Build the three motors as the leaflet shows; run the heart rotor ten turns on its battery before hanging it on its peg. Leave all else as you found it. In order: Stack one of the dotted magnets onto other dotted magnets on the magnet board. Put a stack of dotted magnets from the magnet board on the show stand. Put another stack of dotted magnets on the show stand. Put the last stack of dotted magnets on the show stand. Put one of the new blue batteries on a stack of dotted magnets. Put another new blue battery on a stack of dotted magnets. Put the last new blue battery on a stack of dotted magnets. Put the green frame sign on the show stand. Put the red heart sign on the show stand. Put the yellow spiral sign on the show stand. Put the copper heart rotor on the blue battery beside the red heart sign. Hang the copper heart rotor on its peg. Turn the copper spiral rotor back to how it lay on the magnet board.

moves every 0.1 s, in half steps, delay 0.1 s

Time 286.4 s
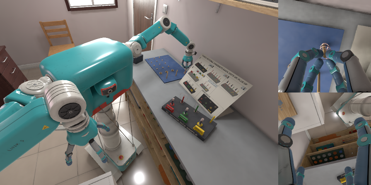C545 R463608294499600500565500576126t500427623i572500623m500572623r428500623e405580260 L613666504514599501596487474011t500512623i512500623m500487623r488500623e544576499

Lt500498500i498500500m500502500r502500500
Lt500498499i497500499m500503499r503500499
Lt500499500i499500500m500501500r501500500
Lt500499499i498500499m500502499r502500499
Lt500500501i499500500m500501500r501500500
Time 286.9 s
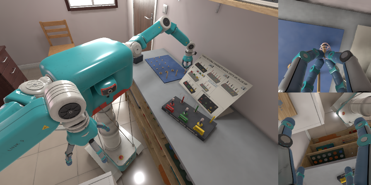C545 R462608294499600500565500576126t500427623i572500623m500572623r428500623e405580260 L613666504514599501596487474008t500510623i511500623m500489623r490500623e544576499

Lt500499499i498500499m500502499r502500499
hold
Lt500499500i500500501m500500501r500500501
Lt500499500i499500500m500501500r501500500
hold
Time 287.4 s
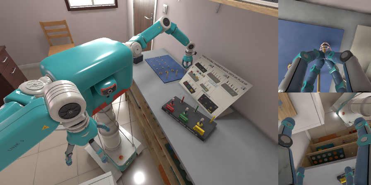C545 R462608294499600500565500576126t500427623i572500623m500572623r428500623e405580260 L613666504514599501596487474006t500510622i509500622m500490622r491500623e544576499

Li498500499m500502499r502500499
hold
hold
L500494500
L500488500
